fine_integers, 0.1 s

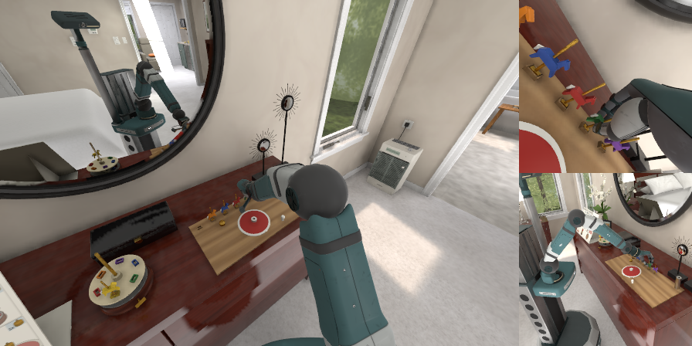R 676 234 53, 37 -10 -93, 76 60 24, 8, tips 15 35 125, 20 58 125, 4 58 126. Base. Camera 27 173 675, 80 0 -60, 0 -100 0
67614,23401,5333,12554,24584,1156,789,1527,3508,12476,2047,5801,12535,414,5793,12639,0,0,0

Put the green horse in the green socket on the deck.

67631,23418,5780,12560,24577,1176,0,1630,4779,12074,2065,5255,12352,441,5179,12381,29,3,5
